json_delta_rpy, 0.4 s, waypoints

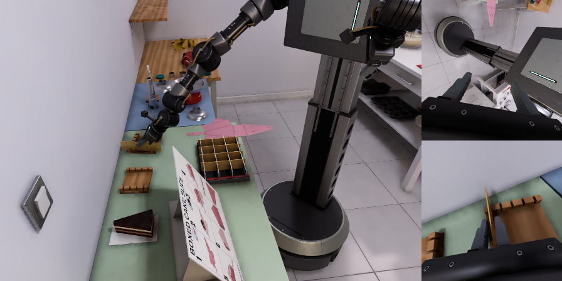R 629 -592 52, 44 -60 -67, -80 -59 0, 14. L 377 202 567, -61 -35 -71, -61 -35 70, 80. Base. Camera 1207 404 851, -59 -55 -59, -67 74 -3

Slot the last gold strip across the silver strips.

{"right": {"position": {"x": -0.5, "y": 0.7, "z": -1.9}, "grip": 0.00}, "left": {"position": {"x": -0.4, "y": -0.3, "z": 0.1}}, "base": {"forward": 0.2, "left": 0.0, "turn_left": 0.0}}
